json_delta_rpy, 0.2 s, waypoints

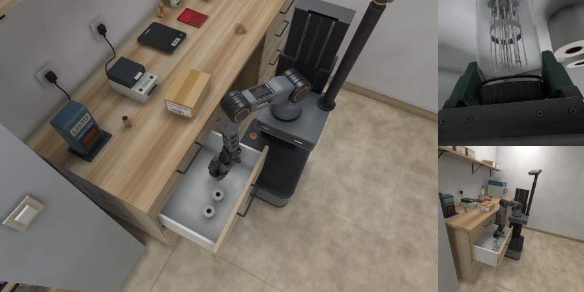R 410 -201 561, 45 -25 -86, 49 87 0, 73. Camera 962 102 1964, -44 -22 -87, -46 89 0

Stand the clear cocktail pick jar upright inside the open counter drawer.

{"arm": {"position": {"x": 0.1, "y": -0.1, "z": -0.2}, "grip": 1.00}}
